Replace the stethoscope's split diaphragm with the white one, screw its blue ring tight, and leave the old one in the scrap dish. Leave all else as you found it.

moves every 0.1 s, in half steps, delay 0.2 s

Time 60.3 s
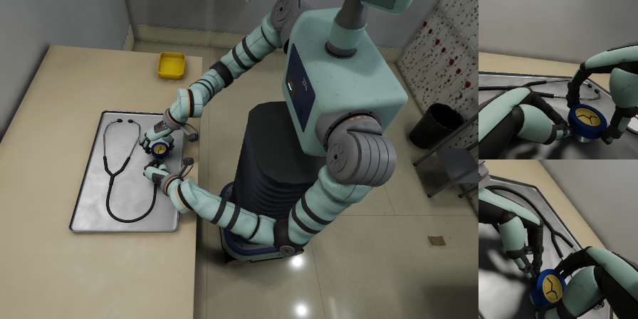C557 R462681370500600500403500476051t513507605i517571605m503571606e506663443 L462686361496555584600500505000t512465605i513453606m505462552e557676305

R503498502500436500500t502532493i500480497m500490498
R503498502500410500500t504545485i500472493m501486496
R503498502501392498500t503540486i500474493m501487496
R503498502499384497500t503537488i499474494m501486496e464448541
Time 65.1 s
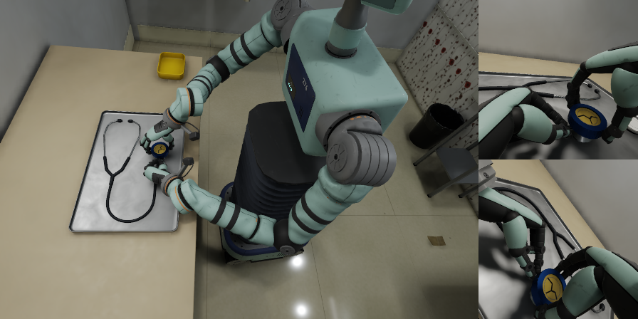C557 R462681371500600500404500472050t513508605i518571605m503570606e503660446 L462686361496555584600500505000t512465605i514453606m505462552e557676305

R503498502499390497500t503539488i499475494m501487496
R502496504499384497500t504542486i499472493m501485496
R501496503498382499500t504539487m501484496e468454513
R500496500498382499500t503533491i500476495m501486497
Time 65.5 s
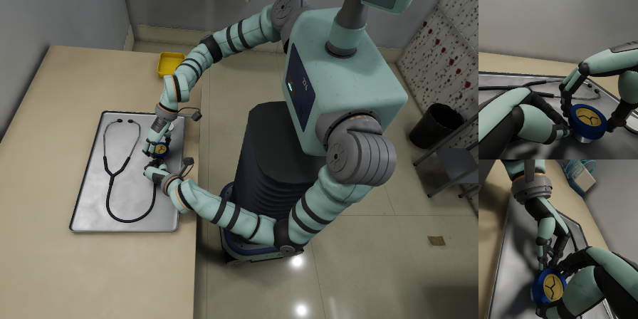C557 R462681371500600501449501414045t512511605i518569605m503568605e496650459 L462686362496555584600500505000t513465605i514453606m505462552e557676305

R500496500498382499500t502526494i500481497m500489498e466470454
R502496501501382498500t501518497i499486499m500492499
R502496501500382500500t501513498i499490499m500493499
R502496501500382500500t501509499i499492499m501495499
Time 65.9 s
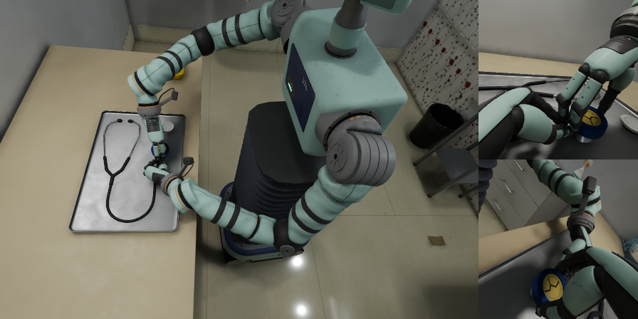C557 R462681371500600500534500406045t513511605i518569605m503568605e489642456 L462686362496555584600500505000t513465605i514453606m505462552e557676305

R502496501500382500500t500507499i500493499
R502496501500382500500t501509499i500492499
R502496501502390501500t501516498i500489499m501493499
R502496501502432501500t502524496i500485498m500491498
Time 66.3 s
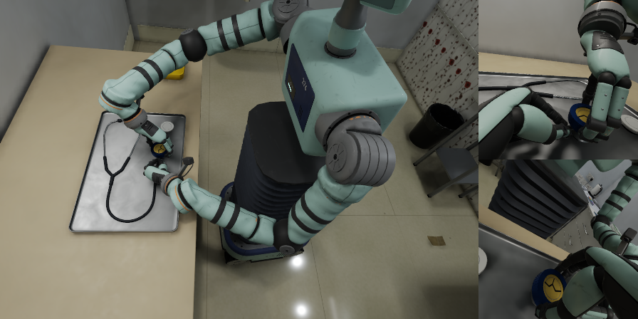C557 R462681371500600499595500468047t512509604i518569605m503568605e482633436 L462686362495555584600500505000t513465605i514453606m505462552e557676306

R501496503502476501500t502527495i500483497m500490498
R502496504
Rt502524495i499485497m501491498
Rt501518498i499489499m501494499
